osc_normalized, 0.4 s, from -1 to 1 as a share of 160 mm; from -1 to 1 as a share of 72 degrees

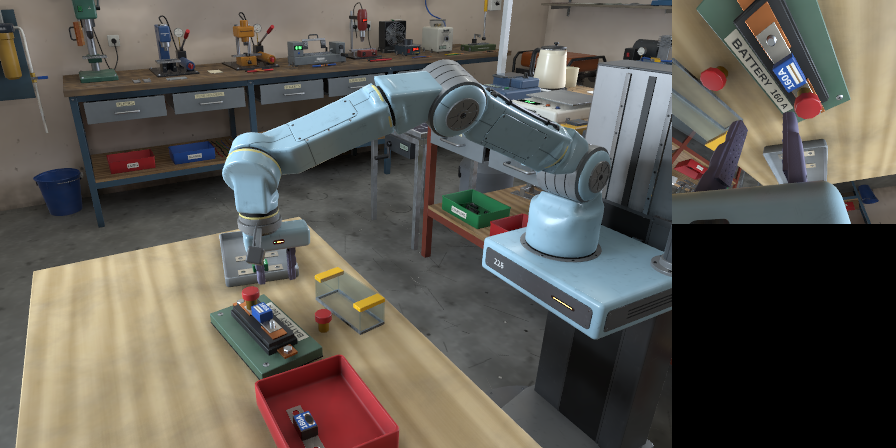R 731 -18 957, 0 1 -100, 98 -18 0, 40. Base. Camera 945 729 1399, -38 -82 -42, -90 43 -2

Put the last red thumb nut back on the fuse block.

[-0.173, 0.154, -0.008, 0.001, -0.003, 0.663, -0.11, 0.000, 0.000, 0.000]
